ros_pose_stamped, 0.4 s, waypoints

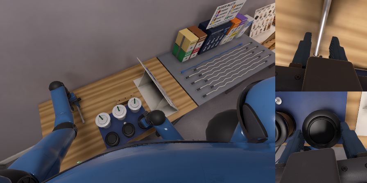R 302 -114 130, 29 14 -95, 43 -90 0, 70. L 534 343 63, -19 -6 -98, 29 -96 0, 36. Base. Head -14 60. Camera 95 -16 884, 48 -12 -87, -25 -97 0
right_pose: {position: {x: 0.3018, y: -0.1143, z: 0.1295}, orientation: {x: -0.962, y: -0.220, z: -0.160, w: 0.036}}
right_gripper: {position: 0.0698}
left_pose: {position: {x: 0.5336, y: 0.3431, z: 0.0630}, orientation: {x: 0.984, y: 0.148, z: -0.099, w: 0.015}}
left_gripper: {position: 0.0361}
base: {forward: 0.0000, left: 0.0000, turn_left: 0.000}
head: {pan: -0.248, tilt: 1.050}

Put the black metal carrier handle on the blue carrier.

right_pose: {position: {x: 0.3019, y: -0.1143, z: 0.1375}, orientation: {x: -0.962, y: -0.220, z: -0.160, w: 0.036}}
left_pose: {position: {x: 0.5335, y: 0.3428, z: 0.0627}, orientation: {x: 0.984, y: 0.148, z: -0.099, w: 0.015}}
